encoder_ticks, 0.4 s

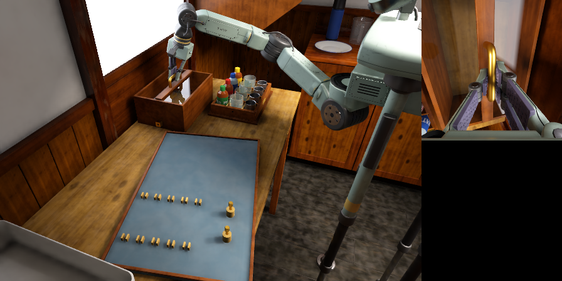R joints 29 107 -74 71 -87 97 -58, 865 95 160, 27 6 -96, 94 20 27, 11. Torso joints 585. Base. Camera 120 952 665, 45 -67 -59, -83 -55 -1
2378,3262,1205,2851,1054,3148,1389,11,585,0,0,2048

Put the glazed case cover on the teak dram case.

2373,3275,1212,2836,1060,3159,1381,0,585,0,0,2048
